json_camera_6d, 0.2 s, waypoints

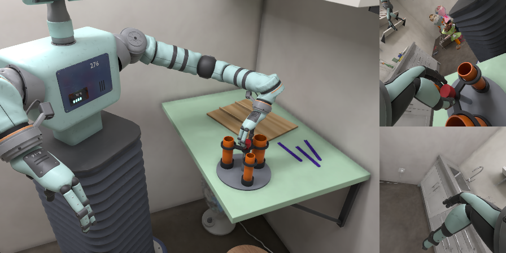R -196 134 470, 1 84 54, 84 29 -47, 81, tips 13 -10 103, 18 89 104, 3 90 105. L 198 52 1004, 0 84 54, 64 -41 65, 34, tips 13 -16 104, 20 -62 105, 5 -63 105. Base. Camera 721, -1 -84 -54
{"right": {"position": [-0.196, 0.134, 0.470], "rotation": [0.549, -0.456, 0.701, 0.836, 0.288, -0.467], "gripper": 0.081, "thumb": [0.013, -0.010, 0.103], "index": [0.018, 0.089, 0.104], "middle": [0.003, 0.090, 0.105]}, "left": {"position": [0.198, 0.052, 1.004], "rotation": [-0.768, -0.342, 0.541, 0.640, -0.414, 0.647], "gripper": 0.034, "thumb": [0.013, -0.016, 0.104], "index": [0.020, -0.062, 0.105], "middle": [0.005, -0.063, 0.105]}, "base": [0.000, 0.000, 0.000]}

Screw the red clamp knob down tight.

{"right": {"position": [-0.197, 0.134, 0.470], "rotation": [0.549, -0.455, 0.701, 0.836, 0.287, -0.468], "gripper": 0.081, "thumb": [0.013, -0.010, 0.103], "index": [0.018, 0.089, 0.104], "middle": [0.003, 0.090, 0.105]}, "left": {"position": [0.198, 0.052, 1.005], "rotation": [-0.967, -0.135, 0.217, 0.255, -0.510, 0.822], "gripper": 0.035, "thumb": [0.012, -0.016, 0.104], "index": [0.020, -0.063, 0.105], "middle": [0.005, -0.064, 0.105]}, "base": [0.000, 0.000, 0.000]}
